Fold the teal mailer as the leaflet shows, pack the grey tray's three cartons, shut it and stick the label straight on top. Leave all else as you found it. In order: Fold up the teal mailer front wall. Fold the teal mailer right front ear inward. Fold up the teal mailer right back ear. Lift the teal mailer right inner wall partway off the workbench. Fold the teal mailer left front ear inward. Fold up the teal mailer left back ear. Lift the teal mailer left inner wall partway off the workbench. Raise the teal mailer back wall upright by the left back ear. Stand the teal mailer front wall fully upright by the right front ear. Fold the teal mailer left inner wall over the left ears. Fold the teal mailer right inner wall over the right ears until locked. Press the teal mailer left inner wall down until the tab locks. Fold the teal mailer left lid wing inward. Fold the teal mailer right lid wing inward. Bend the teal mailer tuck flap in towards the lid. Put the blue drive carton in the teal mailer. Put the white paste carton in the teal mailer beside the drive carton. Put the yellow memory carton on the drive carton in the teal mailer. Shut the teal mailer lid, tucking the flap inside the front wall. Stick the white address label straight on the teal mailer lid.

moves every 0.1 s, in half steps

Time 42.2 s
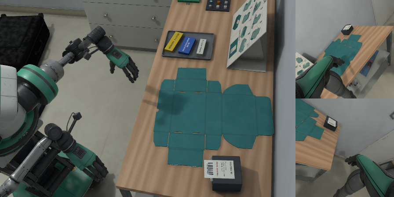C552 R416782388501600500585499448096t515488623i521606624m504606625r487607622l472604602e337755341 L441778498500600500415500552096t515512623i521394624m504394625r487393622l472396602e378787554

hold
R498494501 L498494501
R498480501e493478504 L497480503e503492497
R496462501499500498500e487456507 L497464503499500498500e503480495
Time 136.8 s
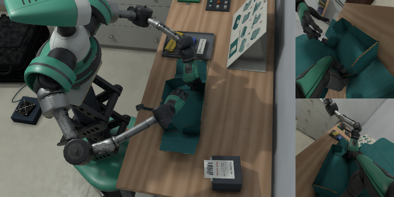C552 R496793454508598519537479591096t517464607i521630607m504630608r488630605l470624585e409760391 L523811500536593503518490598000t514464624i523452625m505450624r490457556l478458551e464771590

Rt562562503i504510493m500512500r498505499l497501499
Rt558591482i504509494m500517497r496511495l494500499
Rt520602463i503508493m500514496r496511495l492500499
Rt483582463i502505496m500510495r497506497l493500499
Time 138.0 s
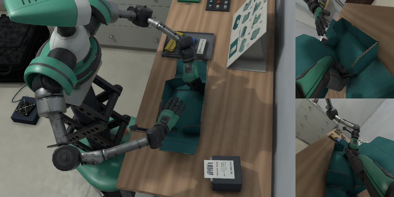C552 R489806446518591537534459585029t556604574i527644596m504653602r483645598l460624584e395766389 L523811500536593503518490598000t514464624i523452625m505450624r490457556l478458551e464771590

R499572465518502491500e486536518
R522554480512498497500e521532525
R540534485505498503500
R549518489502496506500
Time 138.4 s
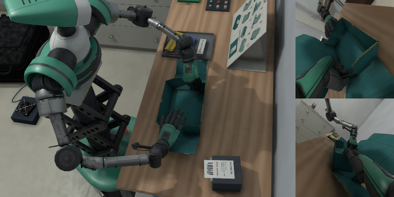C552 R492818440520586546533449580029t556604574i527643597m504653602r483645598l460623585e397772393 L523811500536593503518490598000t514464624i523452625m506450624r490457556l478458551e464771590

R548514494502494508500
R535516499503492512500
R518518506504490515500
R504514507504492514500
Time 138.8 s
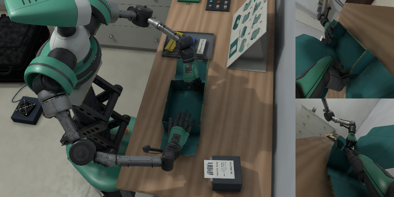C552 R499821440511586550532450580029t556604574i527643597m504653602r483645598l460623585e409774400 L523811500536593503518490598000t514464624i523452625m506450624r490457556l478458551e464771590

Rt500499501
hold
Rt500499502
Rt500499502
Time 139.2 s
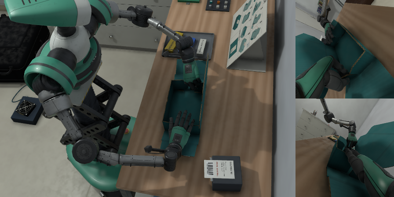C552 R499821440508586551532450580029t555604574i527643597m504653602r483645598l461624584e410774400 L523811500536593503518490598000t514464624i523452625m506450624r490457556l478458551e464771590

R500506500l499499501 Lt501493498i499503499
R500512500t501499501 Lt500499500i500501500m500501500
R500514500 L500500500t500501500i500499500m500499500
R500514500l499498502 L502482499t500501500i500498500m500498500
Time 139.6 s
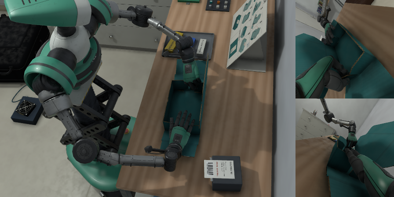C552 R499821440508586551532449580028t554605574i527643597m504653602r483645598l461624584e411774401 L523811500536593503518490598001t514466624i523452625m506449624r490457556l478458551e464771590

Rt503498502 L502460499t501499500i500499501m500499500
L502436499t501499500i501497501m500499500
Rl499497503 L500426508497500503500t501504499i500492500m500493500r500501501l500500501
Rt503498502l499497503 L504428530489500507500t501512500i500482500m500486501r500502504l500501503
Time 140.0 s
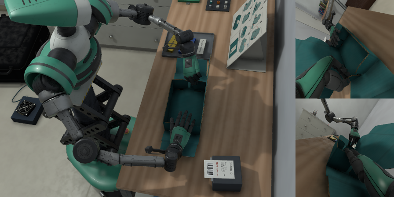C552 R499821440509585551532449580029t555604574i527643597m504653602r483645598l460624584e411774401 L523800501535594503518491598004t515467624i524449626m506447624r490457556l478458551e466768590

R496512501l499497503 L504444555480500511500t500517500i501479500m500481501l501503504
Rl500497503 L505466575475500515500t500518500i500482500m501481501r500501507l500501504
Rt503498502l500497504 L503484584472500518500t500513500i500484500m501485500r500501505l500501502
Rt502498502 L504490586470500518500t500506500r500501504l500500502
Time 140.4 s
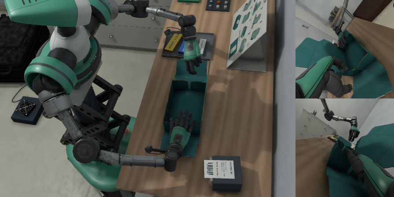C552 R499821441508586551532449580029t556604574i527643597m504653602r483645598l460623585e411774401 L523792514526596487518509598047t515487624i524426625m506424625r490459563l478460555e460764601

L506492585470500518500t500501500r500500502
Rt503498501 L506492585470500518500t500498500r500500502l501500502
L505494583469500516500r500500502
Rt503498501 L507502581469502516500l500500502
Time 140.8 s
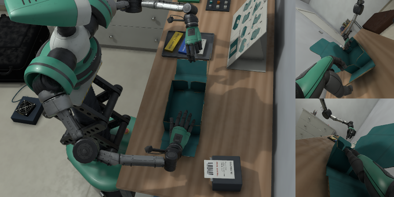C552 R499821441509585551532449580029t556604574i527643597m504653602r483645598l460623585e411774401 L524790531514593465515533593052t515487624i524420625m507420625r490460565l479461557e451763609

L507522575469504514500l500500502e483510507
L510552563470506512500
L510566545475506509500
L506544521486504504500
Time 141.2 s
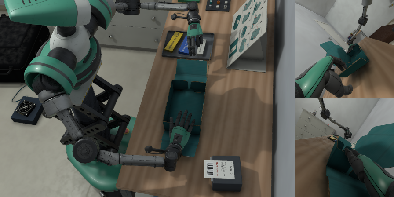C552 R499821441509586551532449580029t556604574i527643597m504653602r483645598l460623585e411774401 L525798544505584446515553583052t515487624i524420625m507420625r490460566l479461559e449768608

Rt502498502 L501516504496502501500
hold
hold
hold
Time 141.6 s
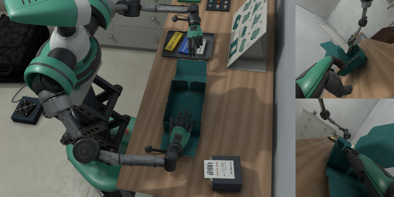C552 R499821441509585551532449580030t556604574i527643597m504653602r483645598l460623585e411774401 L525800545504583444515555582052t515487624i524420625m507420625r490460566l479461559e449769607

L501532487492502502500
L499560471485506504500
L492558446483506505500
Rt501498502 L488528431485502504500
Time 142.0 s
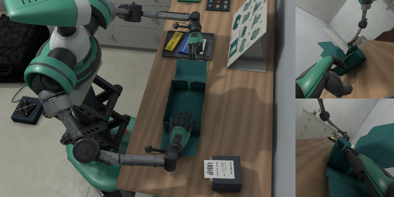C552 R499821441509586551532449580030t556604574i527643597m504653602r483645598l460623585e411774401 L524808539501578437517562577052t515487624i524420625m507420625r490460566l479461559e451775601

L485502427481500505500
Rt501499502 L486484431472500505500e494526477
Rt503498502 L486478431467500507500m500499500e493528473
Rl501498503 L485480427469500506500e491530467
